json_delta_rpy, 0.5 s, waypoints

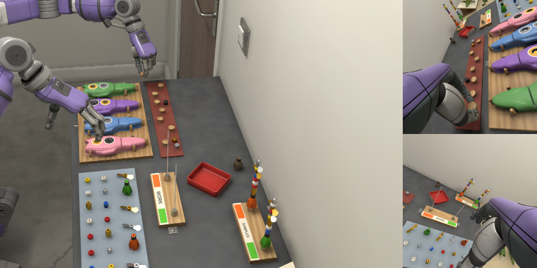R 521 -255 302, 0 0 -100, 100 0 0, 96, tips 15 -12 123, 21 106 124, 4 106 125, -13 107 122. L 584 331 72, 1 0 -100, -67 74 0, 5, tips 15 -32 124, 16 -61 126, 7 -44 67, -10 -40 59. Base. Camera 828 -1165 1088, -2 76 -65, 100 7 6

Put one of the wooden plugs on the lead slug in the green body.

{"right": {"position": {"x": -0.2, "y": 0.0, "z": 0.1}}, "left": {"position": {"x": -111.4, "y": -53.7, "z": 17.5}, "rotation": {"roll": 0.1, "pitch": 0.4, "yaw": -10.4}, "grip": 0.00, "thumb": {"thumb_x": 2.0, "thumb_y": -11.0, "thumb_z": -3.0}, "index": {"index_x": 1.5, "index_y": 11.8, "index_z": -3.2}, "middle": {"middle_x": 0.0, "middle_y": -1.0, "middle_z": -3.7}, "ring": {"ring_x": 0.0, "ring_y": -1.0, "ring_z": -2.0}}, "base": {"forward": 0.0, "left": -0.1, "turn_left": 0.0}}
